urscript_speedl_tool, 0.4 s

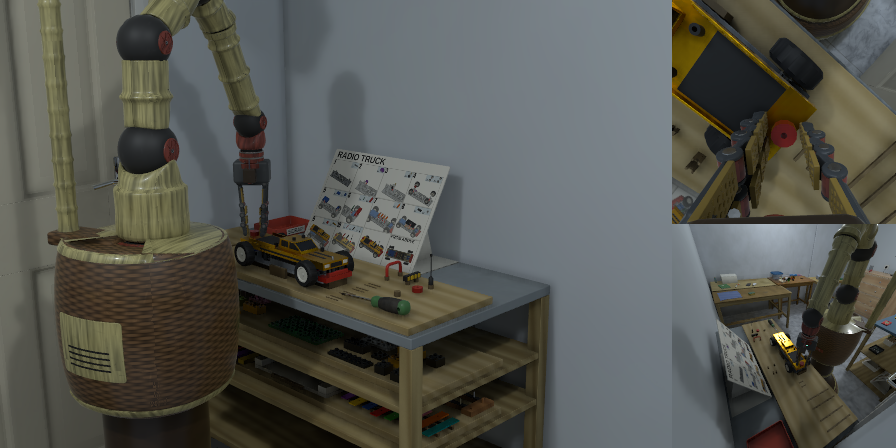R -222 590 2309, 0 100 -1, -100 0 8, 32. Camera 697, 0 25 97, 100 1 0

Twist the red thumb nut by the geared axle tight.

speedl(in_tool([-0.001, 0.002, 0.001, 0.01, 0.00, -2.08]), a=5)
rq_move(193)
